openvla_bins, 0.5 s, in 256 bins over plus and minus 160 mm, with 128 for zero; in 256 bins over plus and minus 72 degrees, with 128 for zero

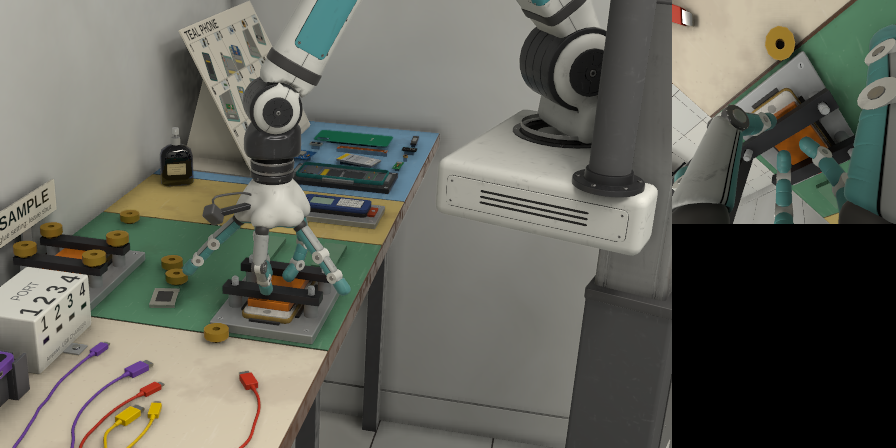R -91 76 1378, -2 93 37, 25 -35 90, 39, tips 0 -28 147, 112 -36 130, 16 22 147, -16 22 146, -113 -36 129. Base. Camera 654, 3 -93 -37

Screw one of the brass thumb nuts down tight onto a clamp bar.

129 108 120 128 128 128 62 128 128 128 129 127 127 128 128 128 128 128 128 128 128 128 128 128 128
